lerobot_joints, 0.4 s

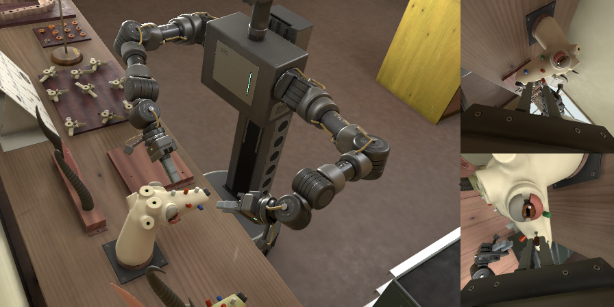R joints 104 -5 -105 68 -21 21 13, 588 236 207, 6 82 -58, -11 -57 -82, 10. L joints 120 69 -117 82 -45 57 -2, 564 419 241, 26 -82 -51, 61 -27 74, 19. Torso joints 649. Base. Camera 1166 901 1162, -56 -46 -68, -72 68 13
{"right_j1.pos": 103.8, "right_j2.pos": -4.8, "right_j3.pos": -105.5, "right_j4.pos": 68.4, "right_j5.pos": -21.0, "right_j6.pos": 20.9, "right_j7.pos": 12.9, "right_grip.pos": 9, "left_j1.pos": 119.9, "left_j2.pos": 68.7, "left_j3.pos": -117.1, "left_j4.pos": 81.6, "left_j5.pos": -45.2, "left_j6.pos": 57.1, "left_j7.pos": -2.4, "left_grip.pos": 18, "t1.pos": 648.9, "forward.pos": 0.0, "left.pos": 0.0, "turn_left.pos": 0.0}

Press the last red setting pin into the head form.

{"right_j1.pos": 102.1, "right_j2.pos": -7.3, "right_j3.pos": -106.0, "right_j4.pos": 64.3, "right_j5.pos": -20.3, "right_j6.pos": 21.7, "right_j7.pos": 11.8, "right_grip.pos": 0, "left_j1.pos": 119.8, "left_j2.pos": 68.6, "left_j3.pos": -117.2, "left_j4.pos": 81.4, "left_j5.pos": -45.2, "left_j6.pos": 57.2, "left_j7.pos": -2.4, "left_grip.pos": 18, "t1.pos": 648.9, "forward.pos": 0.0, "left.pos": 0.0, "turn_left.pos": 0.0}
